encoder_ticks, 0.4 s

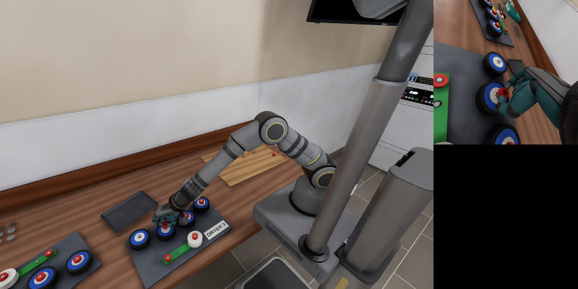R joints -54 44 13 91 -67 19 74, 319 490 888, 1 0 -100, 69 73 0, 9, tips 14 24 90, 15 53 92, 6 38 53. Torso joints 586. Base. Camera -183 633 1540, 69 -51 -51, -58 -81 3
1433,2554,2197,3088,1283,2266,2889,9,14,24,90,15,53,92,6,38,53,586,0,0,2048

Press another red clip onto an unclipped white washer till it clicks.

1415,2569,2174,3086,1263,2251,2919,0,14,29,88,16,47,89,6,37,53,586,0,0,2048
